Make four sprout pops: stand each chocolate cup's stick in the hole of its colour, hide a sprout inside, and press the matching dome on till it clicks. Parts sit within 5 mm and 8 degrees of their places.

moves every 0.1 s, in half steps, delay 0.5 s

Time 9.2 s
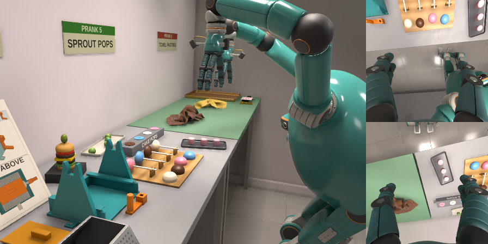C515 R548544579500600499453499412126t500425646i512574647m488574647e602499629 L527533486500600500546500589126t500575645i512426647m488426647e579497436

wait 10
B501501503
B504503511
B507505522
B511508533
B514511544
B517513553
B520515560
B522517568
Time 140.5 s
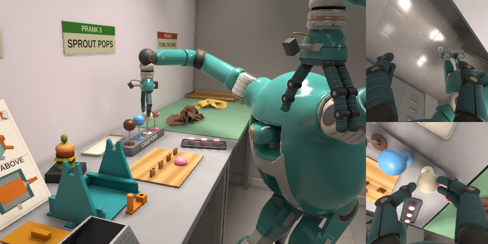C515 R465576572500600500473500596046t500468645i512531646m488531646e523522618 L563532386500600500465500594126t500575645i512426647m488426647e635497391

R554522405500512498500e474482469
R554532403500512498500
R553534408500510500500
R555536407498510500500
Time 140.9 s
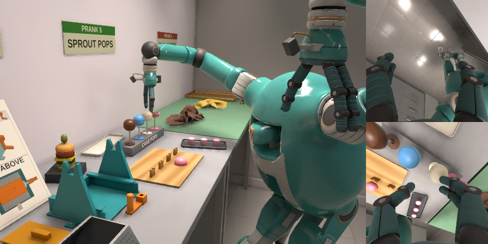C515 R471571562500600500477500597050t500466645i512533646m488533647e521520616 L563533386500600500465500594126t500575645i512426647m488426647e635496391

R555534407498512499500
R553534408500512498500e458484432
R553536408500512500500e459480419
R550536413498510500500
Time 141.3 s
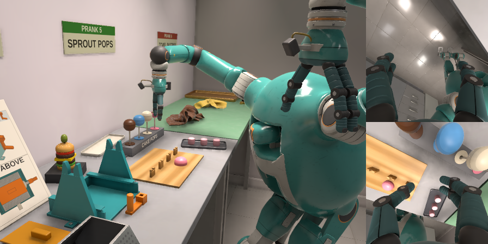C515 R482577541500600501485499599050t500466645i512533646m488534647e514517608 L563533386500600500465500594126t500575645i512426647m488426647e634497391

R547536417498510499500
R538532434
R528526452498504500500
R516516474
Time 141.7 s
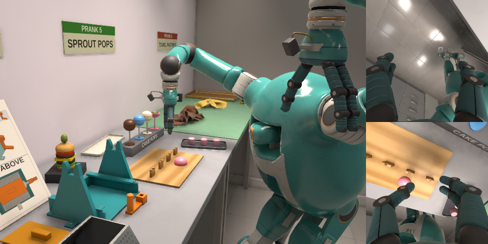C515 R494584521500600501493499600050t500466645i512533646m488534647e505514593 L563533386500600500465500594126t500575645i512426647m488426647e634497391

R507508488
hold
R500500500
R500500500
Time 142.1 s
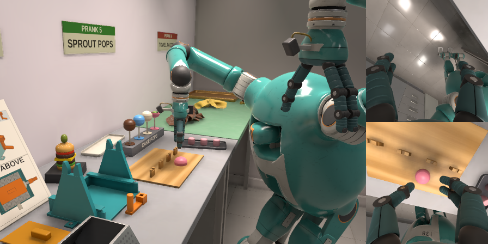C515 R502591506500600500498500600050t500466645i512533646m488534647e499514578 L563533386500600500465500594126t500575645i512426647m488426647e634497391

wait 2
R500506500
R500516500
R498532500502500500500e493508489
R498548500e491514486
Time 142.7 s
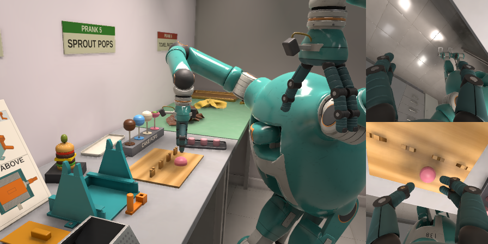C515 R503592505500600500498500600050t500466645i512533646m488534647e498514576 L563533386500600500465500594126t500575645i512426647m488426647e635497391

R498550500e490518490
R502544500t500504500i500496500m500496500e490518492
R500526498i500495500m500495500
R500516500t500504500i500495500m500495500
Rt500504500i500495500m500495500
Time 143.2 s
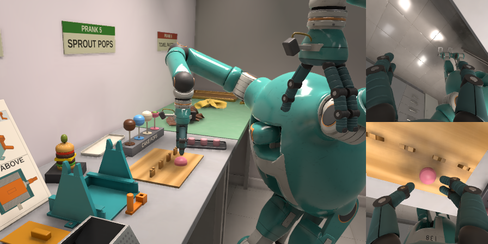C515 R503598505500600500498500600050t500466645i512533646m488534647e497516574 L563533386500600500465500594126t500575645i512426647m488426647e635497391

Rt500504500i500495500m500495500
Rt500499500i500501500m500495500
Rt500502499i500498499m500498499
Rt500507499i500495499m500496499
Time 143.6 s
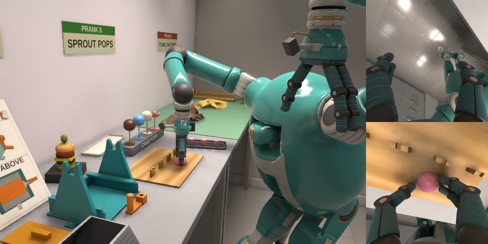C515 R503605504500600500498500600044t500469645i512530646m488530647e495519573 L563532386500600500465500594126t500575645i512426647m488426647e635497391

Rt500512497i500492498m500493498
Rt500512497
R500498500i500491498m500491498
R500494500
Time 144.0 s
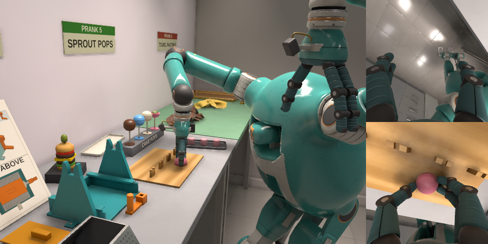C515 R503605505500600500498500600041t500469645i512528647m488526647e495519573 L563533386500600500465500594126t500575645i512426647m488426647e635497391

R499484504
R497474513
R491462531
R485456549
R480454572
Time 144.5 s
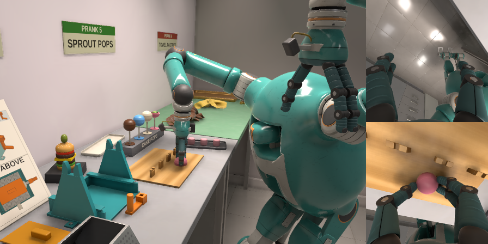C515 R503605505500600500498500600037t500472645i512527646m488526647e495519573 L563533386500600500465500594126t500575645i512426647m488426647e635497391

R475456588
R471458597
R470460601e563502596
R470460601
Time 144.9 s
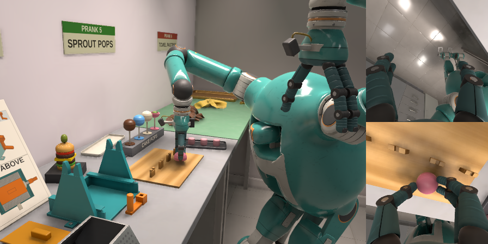C515 R501599509500600500498500600037t500472645i512527646m488526647e499516582 L563533386500600500465500594126t500575645i512426647m488426647e635497391

R470460601
R470460601
R470460601
R470460601500500500500
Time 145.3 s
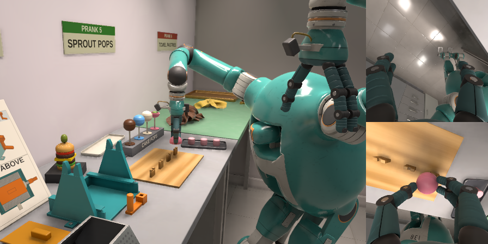C515 R495588531500600500498500600037t500472645i512527646m488526647e510517603 L563533386500600500465500594126t500575645i512426647m488426647e635497391

R470462601
R470464601
R470468599
R472480593
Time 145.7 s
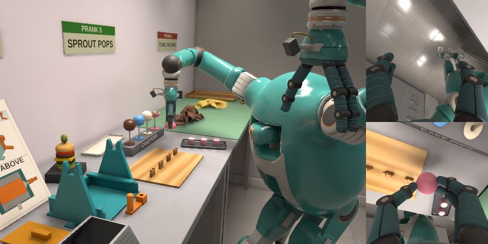C515 R489579553500600500498500600037t500472645i512527646m488526647e524521619 L563533386500600500465500594126t500575645i512426647m488426647e635497391

R476492582
R480500564
R486504544e510512508
R491506525
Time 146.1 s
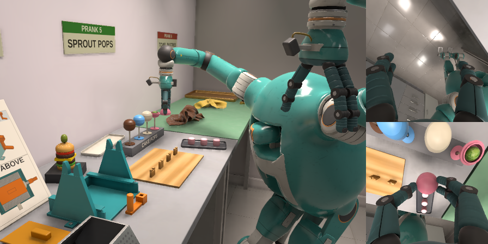C515 R483572575500600499498501600037t500472645i512527646m488526647e535526627 L563533386500600500465500594126t500575645i512426647m488426647e635497391

R496504509
hold
R500500500
hold
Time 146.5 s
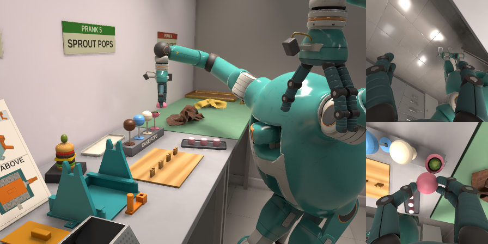C515 R479571589501600499498501600037t500472645i512527646m488526647e540528629 L563533386500600500465500594126t500575645i512426647m488426647e635497391

hold
hold
R496500499
R490504500
R480510501
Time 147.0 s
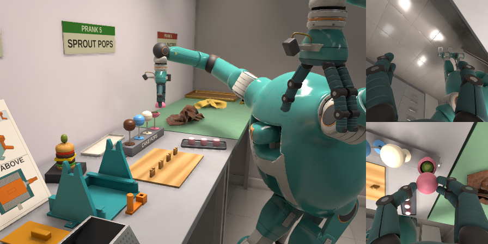C515 R478572591500600500498500600037t500472645i512527646m488526647e540528629 L563533386500600500465500594126t500575645i512426647m488426647e635497391

R471516500
R473522498
R481524498
R492524500
R498522500
R502518500
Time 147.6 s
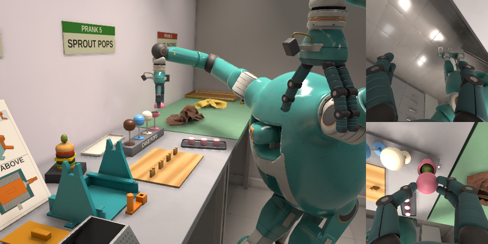C515 R475573591501600500498500600037t500472645i512527646m488526647e537527628 L563533386500600500465500594126t500575645i512426647m488426647e635497391

R500514500
R500512500
R500512500
hold
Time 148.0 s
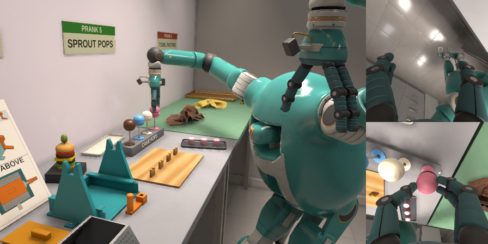C515 R472579591501600500498500600037t500472645i512527646m488526647e536527627 L563533386500600500465500594126t500575645i512426647m488426647e635497391

hold
R502504500t500505499i500496499m500496499
R502498500t500501500i500500501m500500501
R500496500t500499500i500501500m500501500
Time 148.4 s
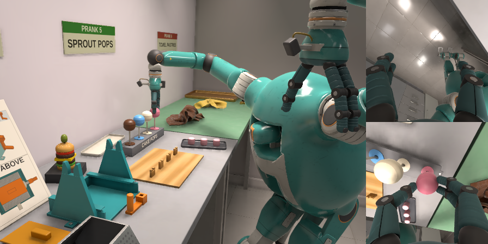C515 R472579591500600500498500600038t500472645i512527646m488526646e536527627 L564533386500600500465500594126t500575645i512426647m488426647e635497391

R500496500t500497500i500502500m500502500
R500488500t500496500i500503500m500504500
R504474499t500496500i500504500m500504500
R511452495m500505500
R523436493i500503500
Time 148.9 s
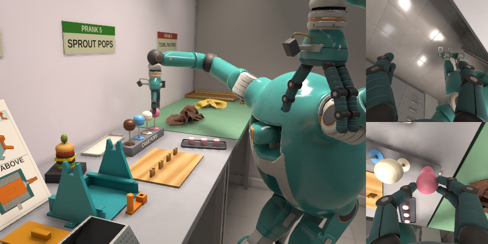C515 R472579591500600500498500600040t500471645i512528646m488527647e536527627 L563533386500600500465500594126t500575645i512426647m488426647e634497391

R542438486
R559448480
R563466481
R554484483
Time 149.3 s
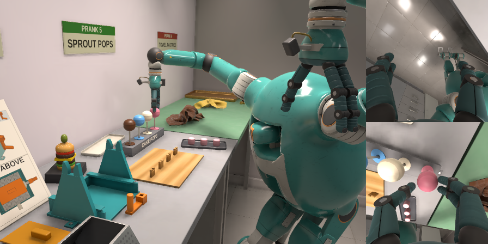C515 R473573591500600500498500600048t500466645i512532646m488532647e536526627 L563533386500600500465500594126t500575645i512426647m488426647e635497391

R532496488
R515500494
hold
hold
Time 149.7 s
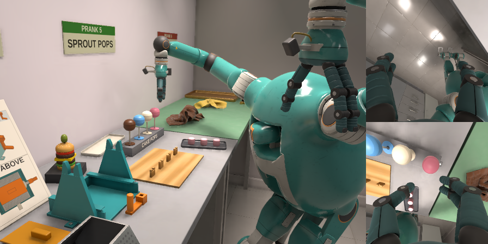C515 R482563587500600500498500600050t500466645i512533646m488533647e540527629 L563533386500600500465500594126t500575645i512426647m488426647e635497391

hold
hold
hold
hold
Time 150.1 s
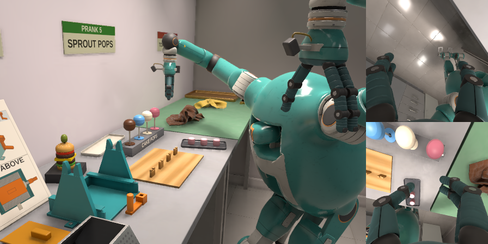C515 R488561585500600500498500600050t500466645i512533646m488534647e542528630 L563533386500600500465500594126t500575645i512426647m488426647e635497391

hold
hold
hold
hold
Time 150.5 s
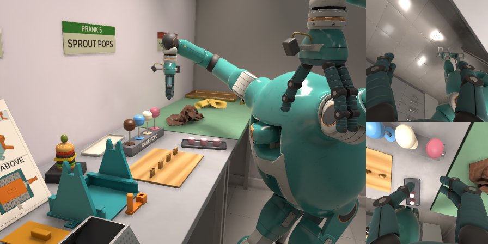C515 R488561585500600500498500600050t500466645i512533646m488534647e542528630 L563533386500600500465500594126t500575645i512426647m488426647e635497391

hold
hold
hold
hold
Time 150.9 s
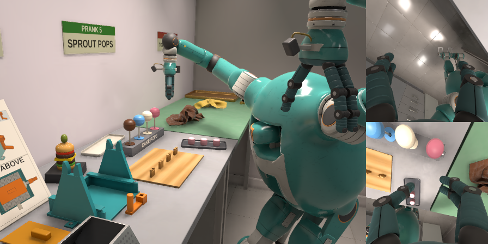C515 R488561585500600500498500600050t500466645i512533646m488534647e542528630 L563533386500600500465500594126t500575645i512426647m488426647e635497391

hold
hold
hold
hold
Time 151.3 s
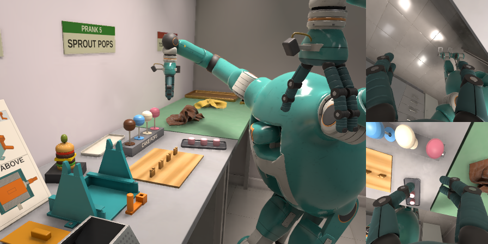C515 R488561585500600500498500600050t500466645i512533646m488534647e542528630 L563533386500600500465500594126t500575645i512426647m488426647e635497391

done
